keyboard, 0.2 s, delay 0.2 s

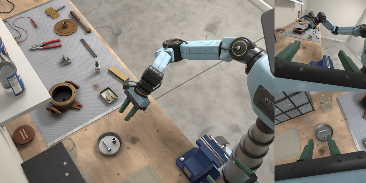R -50 1219 746, -54 75 -38, -51 7 86, 38. L 299 1099 449, -51 12 85, 85 -2 52, 110. Camera 1416, 0 82 58, 100 0 0

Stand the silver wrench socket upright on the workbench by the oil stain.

R> a12 f39 s10 i3 e1 l3
